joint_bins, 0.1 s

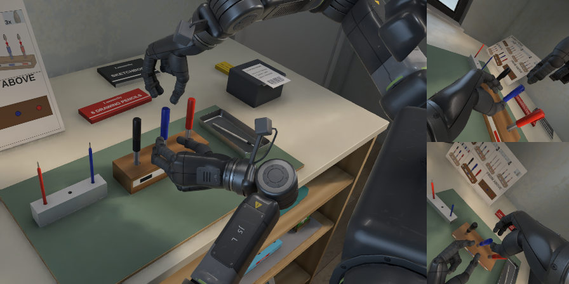R joints 127 37 -96 113 78 -83 78, 508 -105 989, 0 0 -100, 100 -1 0, 23, tips 15 28 125, 23 66 125, 6 66 125, -10 40 66, -22 39 60. L joints 48 -2 -75 114 -46 -106 144, 474 -86 899, 85 -49 -21, -50 -87 -1, 25, tips 15 -26 125, 23 -67 126, 7 -67 126, -10 -40 66, -21 -39 60. Torso joints 175. Base. Camera 136 432 1376, 35 -72 -60, -85 -51 12

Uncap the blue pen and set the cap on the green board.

126 129 126 131 124 130 130 62 128 128 128 128 128 128 128 128 128 128 128 128 128 128 128 132 127 128 124 133 128 133 59 128 128 128 128 128 128 128 128 128 128 128 128 128 128 128 128 128 128 128
